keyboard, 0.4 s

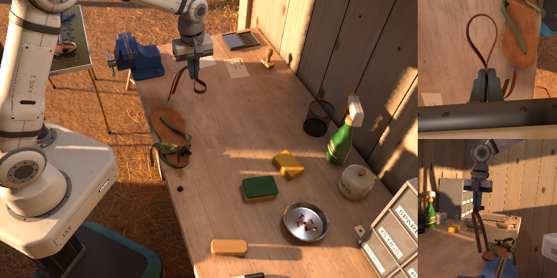R -43 668 837, 0 100 0, -95 0 -31, 3. Camera 1748, 0 76 65, 100 0 0

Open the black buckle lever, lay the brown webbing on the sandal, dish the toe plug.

> a34 f4 w3 x2
